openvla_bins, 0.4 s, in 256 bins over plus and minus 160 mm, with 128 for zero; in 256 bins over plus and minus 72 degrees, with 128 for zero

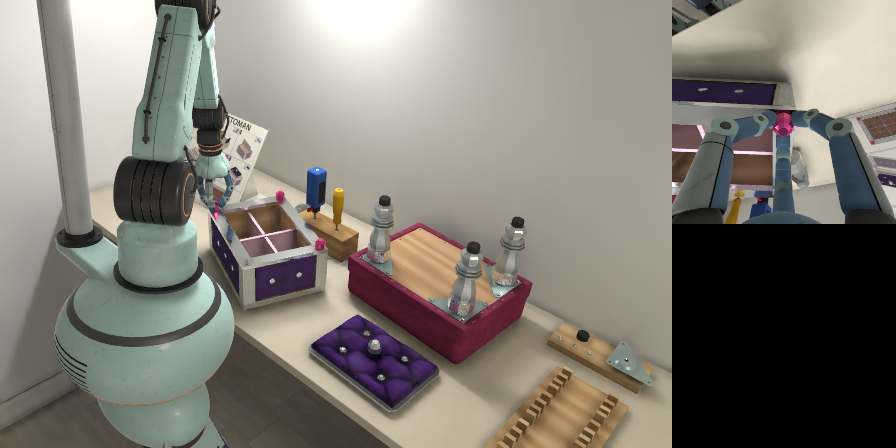R -328 -55 1528, -5 86 51, 2 -51 86, 20, tips 0 -18 146, 15 9 146, -16 8 146. Base. Camera 903, 6 -86 -51

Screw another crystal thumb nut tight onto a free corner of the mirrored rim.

128 128 128 123 199 170 9 128 128 128 128 128 128 128 128 128 128 128 128
